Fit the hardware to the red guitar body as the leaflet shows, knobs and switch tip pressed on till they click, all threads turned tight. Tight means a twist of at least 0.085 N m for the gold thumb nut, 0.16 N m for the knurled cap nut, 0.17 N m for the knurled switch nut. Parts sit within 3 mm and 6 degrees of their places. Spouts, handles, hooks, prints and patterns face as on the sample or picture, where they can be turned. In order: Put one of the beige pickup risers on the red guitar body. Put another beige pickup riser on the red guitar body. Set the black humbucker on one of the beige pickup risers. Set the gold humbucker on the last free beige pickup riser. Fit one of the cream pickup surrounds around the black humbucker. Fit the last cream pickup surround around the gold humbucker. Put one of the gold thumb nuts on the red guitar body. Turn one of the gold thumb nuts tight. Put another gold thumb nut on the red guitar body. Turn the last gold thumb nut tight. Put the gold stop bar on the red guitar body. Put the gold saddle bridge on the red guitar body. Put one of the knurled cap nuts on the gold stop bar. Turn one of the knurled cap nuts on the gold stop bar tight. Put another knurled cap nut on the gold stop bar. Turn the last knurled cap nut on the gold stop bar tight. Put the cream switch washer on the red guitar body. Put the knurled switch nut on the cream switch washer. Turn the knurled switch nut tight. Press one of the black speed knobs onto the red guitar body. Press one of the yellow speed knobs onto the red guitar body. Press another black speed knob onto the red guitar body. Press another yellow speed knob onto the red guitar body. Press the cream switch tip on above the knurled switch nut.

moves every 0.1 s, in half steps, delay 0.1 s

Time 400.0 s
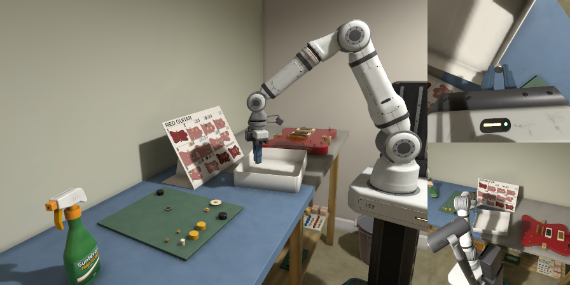C515 R539593525500600500522500403017e613483505

R574472615502466500500
R575472617502466498500
R575478617502466498500
R575482617502466498500
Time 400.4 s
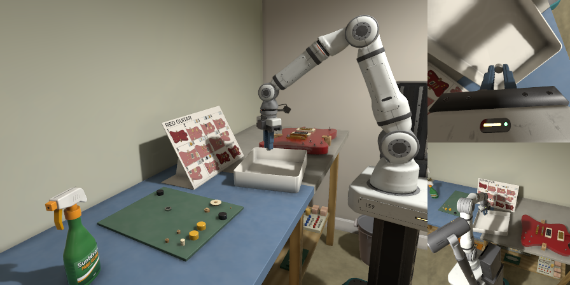C515 R554587548500600500545500411017e624480510

R573486617502466500500
R573490619500466500500
R575496619500466500500
R575500619502466498500
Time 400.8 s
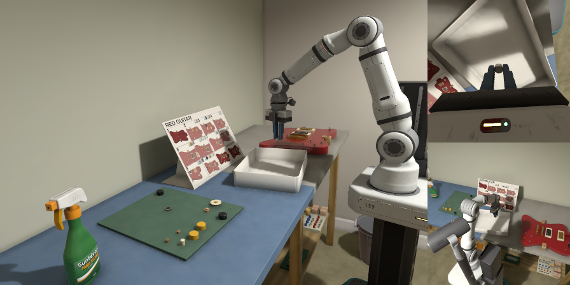C515 R569584571499600499565500424017e630479517

R575504619502466498500
R575508621502466498500
R575512621502466500500
R575514619502466500500
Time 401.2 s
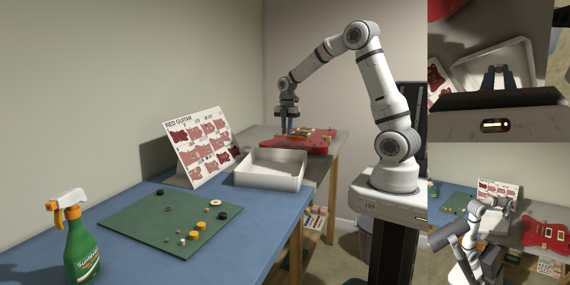C515 R585585595500600499581500441017e632481527

R573514619502466500500
R573516619502466500500
R575518619502466500500
R575518617500466498500
